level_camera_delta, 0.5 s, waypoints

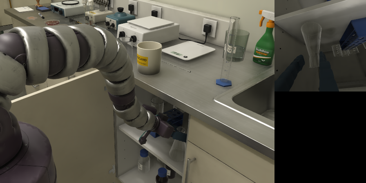R 194 761 1029, 67 57 48, -58 0 82, 60. Camera 1402, 0 48 88, 100 -1 0

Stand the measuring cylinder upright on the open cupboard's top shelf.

R449480471500500501500
